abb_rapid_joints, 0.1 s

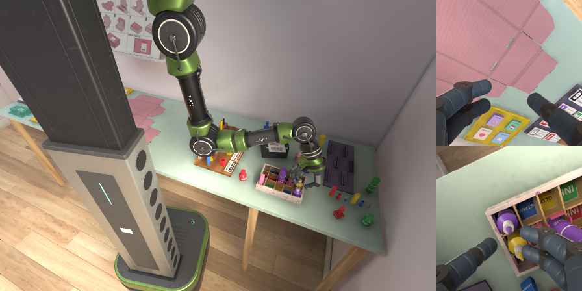R joints 88 1 109 -19 -80 -149, 62 -647 95, 4 7 -100, 52 85 8, 25, tips 0 -22 145, 12 20 146, -12 20 146. L joints 18 -8 131 -50 -101 -108, 378 428 194, 17 23 -96, -28 94 17, 39, tips 0 29 145, 12 -27 146, -12 -27 146. Torso joints 651. Base. Camera -541 -443 792, 73 15 -67, 19 -98 -1
T_ROB_R: MoveAbsJ [88.4,1.5,108.9,-19.0,-80.2,-148.9], vmax, fine, tool0;
T_ROB_R: g_MoveTo 24.9;
T_ROB_R: Set_thumb [0.0,-21.9,145.3];
T_ROB_R: Set_index [11.5,20.0,146.4];
T_ROB_R: Set_middle [-11.5,20.3,146.2];
T_ROB_L: MoveAbsJ [18.0,-7.6,131.5,-50.4,-100.8,-108.3], vmax, fine, tool0;
T_ROB_L: g_MoveTo 39.1;
T_ROB_L: Set_thumb [0.0,28.7,145.2];
T_ROB_L: Set_index [11.5,-27.4,146.1];
T_ROB_L: Set_middle [-11.5,-27.4,146.1];
Set_torso [651.5];
Set_base [0.0,0.0,0.0];

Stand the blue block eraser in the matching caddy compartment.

T_ROB_R: MoveAbsJ [80.5,6.4,105.6,-29.1,-90.4,-129.7], vmax, fine, tool0;
T_ROB_R: g_MoveTo 28.0;
T_ROB_R: Set_thumb [0.0,-22.9,145.3];
T_ROB_R: Set_index [11.5,21.2,146.4];
T_ROB_R: Set_middle [-11.5,21.7,146.2];
T_ROB_L: MoveAbsJ [18.0,-7.6,131.4,-50.4,-100.8,-108.3], vmax, fine, tool0;
T_ROB_L: g_MoveTo 39.2;
T_ROB_L: Set_thumb [0.0,29.0,145.3];
T_ROB_L: Set_index [11.5,-27.8,146.2];
T_ROB_L: Set_middle [-11.5,-27.8,146.2];
Set_base [-0.1,0.0,0.0];
